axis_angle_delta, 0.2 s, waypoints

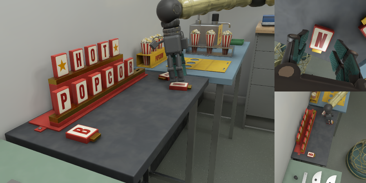R 680 8 53, -16 -6 -99, 36 -93 -1, 61. Camera 254 782 320, 59 -73 -35, -78 -62 -2

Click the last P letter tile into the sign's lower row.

position: 0.1 -0.1 -1.9
